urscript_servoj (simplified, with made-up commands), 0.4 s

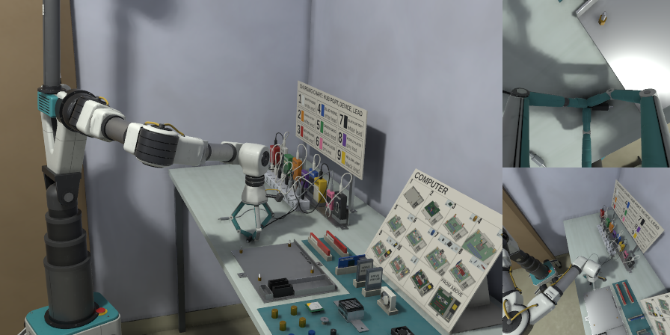R joints 68 92 -80 113 84 -74 -161, 418 -553 -18, 0 0 -100, -100 -7 0, 2, tips 0 -3 167, 6 4 166, -9 6 167. Torso joints 293. Base. Camera -624 -1906 796, 58 76 -31, 80 -60 1
servoj([1.1849, 1.6031, -1.3977, 1.9781, 1.4632, -1.2959, -2.8166])
rq_move(253)
set_thumb([0.000, -0.003, 0.167])
set_index([0.006, 0.004, 0.166])
set_middle([-0.009, 0.006, 0.167])
set_torso([0.293])
set_base([0.000, 0.000, 0.0000])

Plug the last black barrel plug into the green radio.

servoj([1.2189, 1.6241, -1.3445, 2.0018, 1.5017, -1.3735, -2.8210])
rq_move(255)
set_thumb([0.000, 0.000, 0.166])
set_index([0.005, 0.003, 0.165])
set_middle([-0.005, 0.003, 0.165])
